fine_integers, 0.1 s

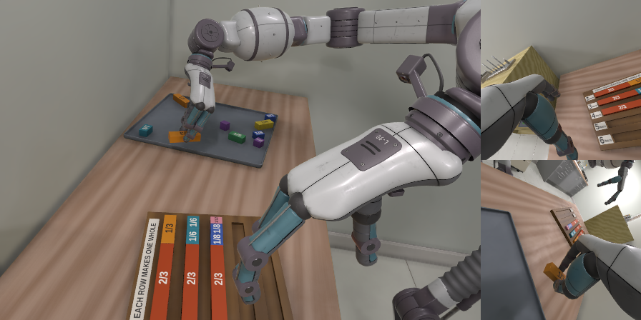R 756 -393 84, 37 5 -93, -17 98 -2, 9, tips 22 38 153, 23 79 155, 9 56 79. L 650 233 262, 0 -1 -100, -98 -18 0, 119, tips 22 14 152, 30 -130 154, 6 -130 154. Base. Camera 799 489 543, -19 -84 -51, -98 15 13
75606,-39300,8410,-2452,27437,226,927,2163,3773,15275,2341,7899,15481,860,5582,7885,65006,23311,26177,24060,-20129,41,11900,2156,1355,15194,2991,-12964,15358,581,-13017,15446,0,0,0

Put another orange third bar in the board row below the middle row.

74406,-33301,8333,672,27444,-24,0,2243,4137,15177,2391,7593,15380,860,5473,8180,64964,23316,26190,24069,-20134,39,11900,2156,1356,15194,2991,-12964,15358,581,-13017,15446,-1,0,-1
